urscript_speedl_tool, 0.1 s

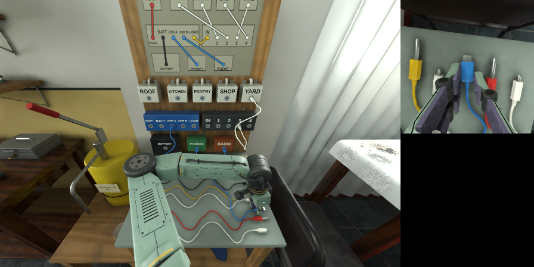R 239 558 301, 24 97 3, 12 0 -99, 17. Base. Head 0 33. Camera 583, 0 54 84, 100 0 0

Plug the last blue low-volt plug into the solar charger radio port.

speedl(in_tool([-0.023, -0.065, -0.134, 0.01, 0.00, -0.09]), a=5)
rq_move(255)
set_base([0.000, 0.000, 0.00])
set_head([0.00, 0.00])
